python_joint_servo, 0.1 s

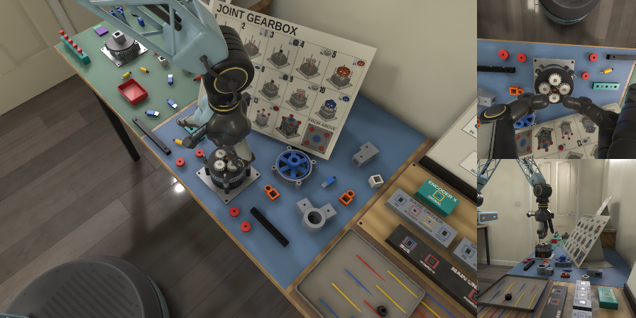R joints 20 37 -7 108 13 37 -115, 632 -257 123, 1 7 -100, 20 98 7, 21, tips 0 -24 158, 30 125 157, 0 20 159, -30 124 158. Torso joints 535. Camera 331 -525 746, 41 31 -86, 58 -82 -2
arm.servo_j([0.348, 0.637, -0.130, 1.890, 0.232, 0.652, -2.006])
arm.gripper.move(0.021)
arm.move_thumb(0.000, -0.024, 0.158)
arm.move_index(0.030, 0.125, 0.157)
arm.move_middle(0.000, 0.020, 0.159)
arm.move_ring(-0.030, 0.124, 0.158)
torso.move(0.535)

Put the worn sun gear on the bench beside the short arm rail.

arm.servo_j([0.353, 0.649, -0.125, 1.888, 0.234, 0.646, -2.010])
arm.move_thumb(0.000, -0.024, 0.157)
arm.move_middle(0.000, 0.021, 0.160)
arm.move_ring(-0.030, 0.125, 0.158)
